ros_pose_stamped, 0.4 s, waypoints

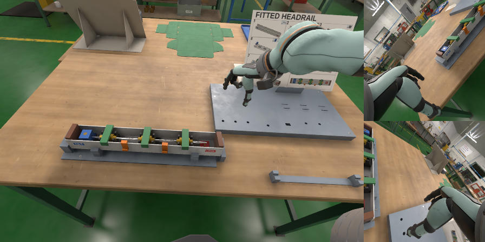R 457 -301 142, 0 0 -100, 97 26 0, 47, tips 13 -2 104, 13 80 106, 6 36 62. L 423 338 132, 0 0 -100, -91 42 0, 48, tips 13 2 104, 12 -80 105, 5 -36 62. Base. Head -18 42. Camera 146 -26 464, 61 -23 -76, -30 -95 4
right_pose: {position: {x: 0.4572, y: -0.3013, z: 0.1425}, orientation: {x: 0.609, y: 0.793, z: 0.000, w: 0.001}}
right_gripper: {position: 0.0473}
right_thumb: {thumb_x: 0.0129, thumb_y: -0.0017, thumb_z: 0.1043}
right_index: {index_x: 0.0127, index_y: 0.0800, index_z: 0.1058}
right_middle: {middle_x: 0.0056, middle_y: 0.0364, middle_z: 0.0624}
left_pose: {position: {x: 0.4227, y: 0.3377, z: 0.1320}, orientation: {x: 0.537, y: -0.844, z: -0.002, w: 0.000}}
left_gripper: {position: 0.0478}
left_thumb: {thumb_x: 0.0127, thumb_y: 0.0021, thumb_z: 0.1040}
left_index: {index_x: 0.0124, index_y: -0.0803, index_z: 0.1047}
left_middle: {middle_x: 0.0052, middle_y: -0.0364, middle_z: 0.0618}
base: {forward: 0.0000, left: 0.0000, turn_left: 0.000}
head: {pan: -0.313, tilt: 0.729}

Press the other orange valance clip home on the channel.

finished: true
